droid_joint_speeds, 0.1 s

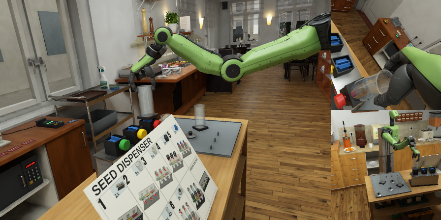R joints 66 13 59 -89 -6, 727 -311 319, -4 -14 -99, 99 -13 -2, 51, tips 16 8 125, 23 75 126, 6 73 125, -10 43 56. Torso joints 822. Base. Camera 709 632 519, -6 -95 -30, -99 9 -8

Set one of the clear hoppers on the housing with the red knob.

[-0.01, 0.00, -0.01, 0.03, 0.00, 0.63, 0.000, 0.000, 0.000, 0.000, 0.000, 0.000, 0.000, 0.000, 0.000, 0.000, 0.000, 0.000, 0.000, 0.000, 0.000, 0.00]
